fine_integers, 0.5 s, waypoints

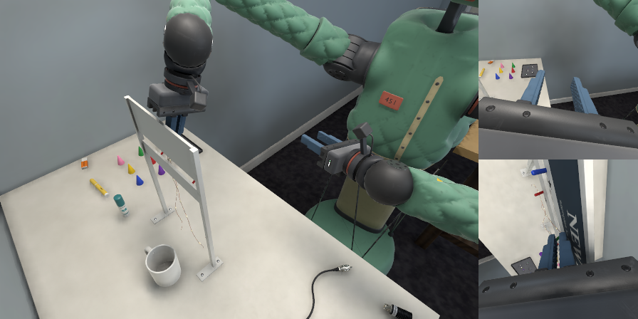R 783 -337 393, 30 -12 -95, 95 -10 31, 6. L 513 -126 339, -33 -93 -14, -92 35 -17, 45. Camera 1029 76 751, -55 -49 -68, -65 76 -1
78261,-33701,39317,21260,18875,2065,580,51342,-12568,33919,9210,-15782,10218,4480

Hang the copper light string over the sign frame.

76856,-33491,40289,21272,18885,2062,1480,51383,-12570,33901,9210,-15781,10217,4480
